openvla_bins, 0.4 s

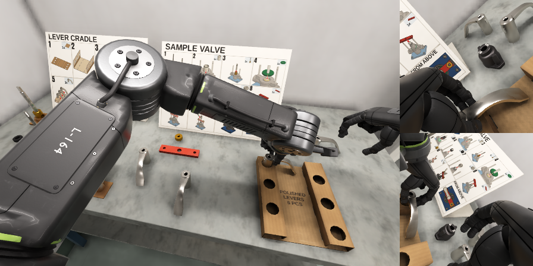R 360 20 423, -7 63 77, -48 -70 53, 44, tips 13 11 104, 20 67 105, 5 68 105, -8 34 55, -18 33 50. L 213 70 520, 4 75 66, -19 65 -73, 16, tips 13 -24 105, 20 -52 105, 6 -53 105, -8 -36 48, -18 -35 44. Base. Camera 1348, 0 -72 -69

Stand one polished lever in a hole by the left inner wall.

128 128 128 128 128 128 138 128 128 128 128 128 128 128 128 128 128 128 128 128 128 128 128 128 128 128 128 128 4 128 128 128 128 128 128 128 128 128 128 128 128 128 128 128 128 128 128
